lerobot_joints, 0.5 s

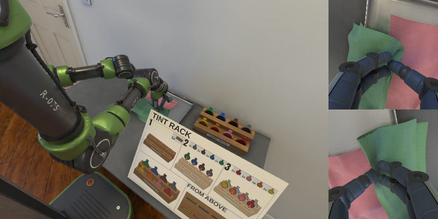R joints -13 1 91 -19 -52 -150, 537 -145 66, 5 0 -100, -98 17 -5, 0, tips 0 -14 145, 12 0 147, -12 -1 146. L joints -31 9 81 -29 -57 -133, 536 1 64, 5 0 -100, 99 11 5, 0, tips 0 16 144, 12 3 145, -12 4 145. Torso joints 748. Base. Camera 50 -463 661, 60 35 -72, 56 -82 7
{"right_j1.pos": -13.4, "right_j2.pos": 0.6, "right_j3.pos": 90.8, "right_j4.pos": -19.5, "right_j5.pos": -52.4, "right_j6.pos": -150.1, "right_grip.pos": 0, "right_thumb_x.pos": 0.0, "right_thumb_y.pos": -13.7, "right_thumb_z.pos": 145.1, "right_index_x.pos": 11.5, "right_index_y.pos": -0.1, "right_index_z.pos": 146.5, "right_middle_x.pos": -11.5, "right_middle_y.pos": -1.1, "right_middle_z.pos": 146.2, "left_j1.pos": -31.3, "left_j2.pos": 8.8, "left_j3.pos": 80.7, "left_j4.pos": -29.4, "left_j5.pos": -56.8, "left_j6.pos": -133.3, "left_grip.pos": 0, "left_thumb_x.pos": 0.0, "left_thumb_y.pos": 16.4, "left_thumb_z.pos": 144.2, "left_index_x.pos": 11.5, "left_index_y.pos": 3.0, "left_index_z.pos": 145.1, "left_middle_x.pos": -11.5, "left_middle_y.pos": 3.6, "left_middle_z.pos": 145.1, "t1.pos": 747.5, "forward.pos": 0.0, "left.pos": 0.0, "turn_left.pos": 0.0}

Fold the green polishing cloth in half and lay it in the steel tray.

{"right_j1.pos": -10.9, "right_j2.pos": 16.1, "right_j3.pos": 67.4, "right_j4.pos": -18.9, "right_j5.pos": -46.2, "right_j6.pos": -150.7, "right_grip.pos": 0, "right_thumb_x.pos": 0.0, "right_thumb_y.pos": -5.1, "right_thumb_z.pos": 141.8, "right_index_x.pos": 11.5, "right_index_y.pos": -6.5, "right_index_z.pos": 143.8, "right_middle_x.pos": -11.5, "right_middle_y.pos": -6.4, "right_middle_z.pos": 143.8, "left_j1.pos": -26.0, "left_j2.pos": 24.7, "left_j3.pos": 54.3, "left_j4.pos": -28.2, "left_j5.pos": -47.1, "left_j6.pos": -134.5, "left_grip.pos": 0, "left_thumb_x.pos": 0.0, "left_thumb_y.pos": 12.2, "left_thumb_z.pos": 141.9, "left_index_x.pos": 11.5, "left_index_y.pos": 6.2, "left_index_z.pos": 143.7, "left_middle_x.pos": -11.5, "left_middle_y.pos": 6.5, "left_middle_z.pos": 143.7, "t1.pos": 747.6, "forward.pos": 0.0, "left.pos": 0.0, "turn_left.pos": 0.0}
